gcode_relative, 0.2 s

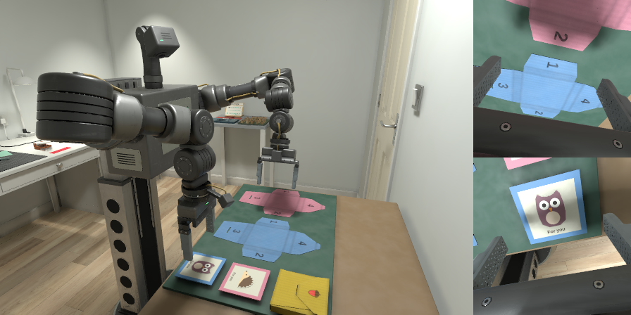R 377 -333 103, 0 0 -100, 0 -100 0, 110. L 489 27 122, 0 -25 -97, 100 0 -1, 110. Base. Camera 673 -869 521, -33 89 -32, 94 34 -1

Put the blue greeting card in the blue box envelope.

T1 G91 G1 X0.0 Y-0.1 Z-10.3
T2 G91 G1 X0.1 Y-0.1 Z-10.5
